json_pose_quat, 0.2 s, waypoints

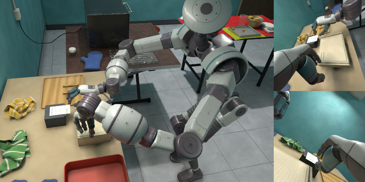R 883 5 111, 71 2 -70, 70 1 72, 22, tips 21 36 153, 30 79 154, 6 79 154. L 816 273 142, -9 15 -98, -51 84 17, 45, tips 21 -25 153, 30 -91 155, 6 -91 155. Base. Camera 803 1108 1047, -21 -76 -62, -97 22 5
{"right": {"position": [0.883, 0.005, 0.111], "rotation": [0.271, 0.646, 0.657, 0.278], "gripper": 0.022, "thumb": [0.021, 0.036, 0.153], "index": [0.030, 0.079, 0.154], "middle": [0.006, 0.079, 0.154]}, "left": {"position": [0.816, 0.273, 0.142], "rotation": [0.025, 0.270, -0.959, -0.084], "gripper": 0.045, "thumb": [0.021, -0.025, 0.153], "index": [0.030, -0.091, 0.155], "middle": [0.006, -0.091, 0.155]}, "base": [0.000, 0.000, 0.000]}

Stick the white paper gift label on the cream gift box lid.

{"right": {"position": [0.886, 0.005, 0.106], "rotation": [0.262, 0.650, 0.661, 0.269], "index": [0.030, 0.079, 0.155]}, "left": {"position": [0.817, 0.273, 0.142], "thumb": [0.022, -0.026, 0.153], "index": [0.030, -0.091, 0.154], "middle": [0.006, -0.090, 0.155]}}
